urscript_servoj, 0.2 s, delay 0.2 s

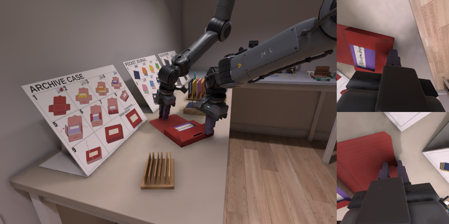R joints 3 20 -44 77 -1 -69 16, 362 -204 23, 14 -24 -96, 48 -83 28, 24. L joints 0 20 -67 88 -11 -60 -70, 191 2 37, 8 -14 -99, -50 85 -16, 0. Torso joints 742. Base. Camera 351 627 365, -1 -93 -37, -100 3 -4
servoj([0.0493, 0.3469, -0.7686, 1.3361, -0.0247, -1.2017, 0.2738]) # right
rq_move(190) # right
servoj([-0.0076, 0.3458, -1.1719, 1.5431, -0.1981, -1.0492, -1.2259]) # left
rq_move(255) # left
set_torso([0.742])
set_base([0.000, 0.000, 0.0000])

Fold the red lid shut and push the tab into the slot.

servoj([-0.0196, 0.2656, -0.5235, 1.3240, -0.2287, -1.1633, 0.2268]) # right
servoj([-0.0058, 0.3428, -1.1748, 1.5308, -0.1954, -1.0451, -1.2273]) # left
rq_move(251) # left
set_base([0.000, 0.000, 0.0001])
